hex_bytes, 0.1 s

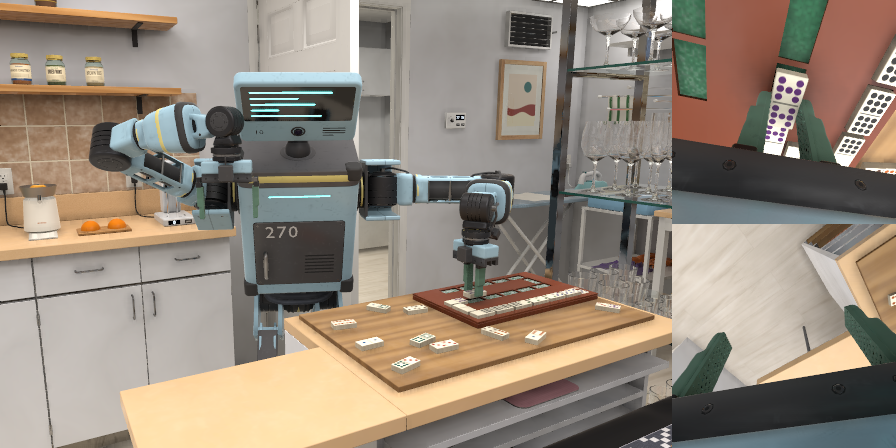R -249 208 1252, 0 100 0, 99 0 11, 110. L 340 415 1311, 0 100 -1, 49 0 -87, 26. Base. Camera 470, 0 18 98, 100 1 0

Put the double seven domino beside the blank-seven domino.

8008008008008008000008017FF8347F4808800DD1800800800
